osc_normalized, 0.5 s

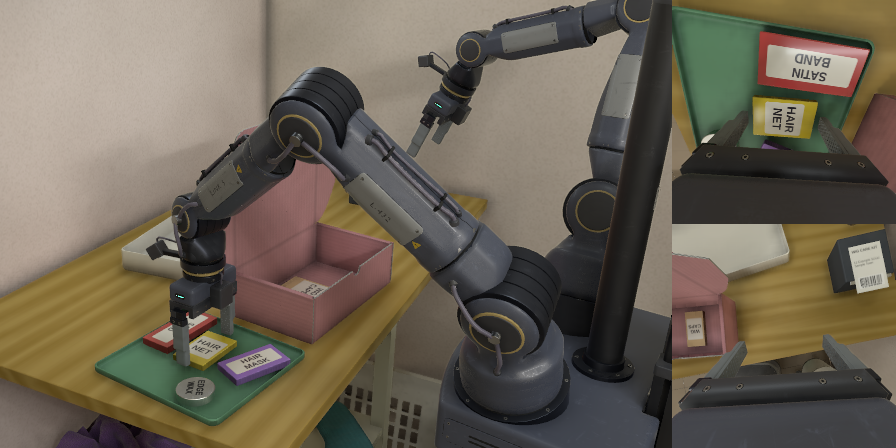R 450 -321 1081, 41 1 -91, 4 -100 0, 110. L 528 265 863, 0 0 -100, 7 -100 0, 101. Base. Camera -207 1039 1504, 50 -78 -38, -83 -55 4

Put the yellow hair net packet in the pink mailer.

[0.000, 0.000, 0.000, 0.000, 0.000, 0.000, -1.00, 0.000, -0.004, -0.023, 0.000, 0.000, 0.000, -0.79, 0.000, 0.000, 0.000]
